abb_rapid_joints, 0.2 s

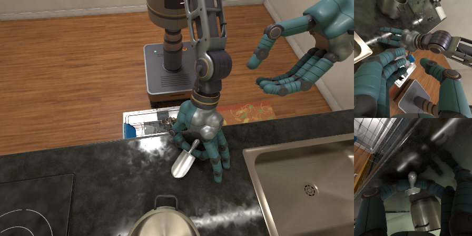R joints -18 86 -28 48 -12 31 -21, 1016 -72 851, 41 -15 -90, 65 74 17, 9, tips 0 -23 206, 37 134 228, 0 15 210, -37 130 229. L joints 39 66 54 65 -16 59 53, 885 134 1131, 16 -79 -60, -58 -56 59, 45, tips 0 38 232, 37 -35 234, 0 -36 234, -37 -36 234. Torso joints 218. Camera 1180 -171 1499, -44 9 -89, 15 99 3
T_ROB_R: MoveAbsJ [-18.0,85.7,-28.3,48.1,-12.3,30.9,-21.3], vmax, fine, tool0;
T_ROB_R: g_MoveTo 9.2;
T_ROB_R: Set_thumb [0.0,-22.7,206.2];
T_ROB_R: Set_index [36.8,133.9,227.7];
T_ROB_R: Set_middle [0.0,14.8,209.9];
T_ROB_R: Set_ring [-36.8,130.2,229.0];
T_ROB_L: MoveAbsJ [39.1,65.9,53.8,65.4,-16.0,58.9,52.7], vmax, fine, tool0;
T_ROB_L: g_MoveTo 45.1;
T_ROB_L: Set_thumb [0.0,37.9,231.5];
T_ROB_L: Set_index [36.8,-35.2,234.3];
T_ROB_L: Set_middle [0.0,-35.5,234.2];
T_ROB_L: Set_ring [-36.8,-35.5,234.2];
Set_torso [218.5];

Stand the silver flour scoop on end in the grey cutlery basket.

T_ROB_R: MoveAbsJ [-19.6,80.9,-28.2,57.6,-14.2,22.3,-24.1], vmax, fine, tool0;
T_ROB_R: g_MoveTo 0.0;
T_ROB_R: Set_thumb [0.0,-10.1,199.9];
T_ROB_R: Set_index [36.9,125.6,232.1];
T_ROB_R: Set_middle [0.0,-6.6,196.3];
T_ROB_R: Set_ring [-36.9,124.2,232.0];
T_ROB_L: MoveAbsJ [39.2,65.8,53.8,65.7,-16.0,58.8,52.7], vmax, fine, tool0;
T_ROB_L: g_MoveTo 45.8;
T_ROB_L: Set_thumb [0.0,38.4,231.6];
T_ROB_L: Set_index [36.9,-35.6,234.4];
T_ROB_L: Set_middle [0.0,-35.5,234.1];
T_ROB_L: Set_ring [-36.9,-35.5,234.1];
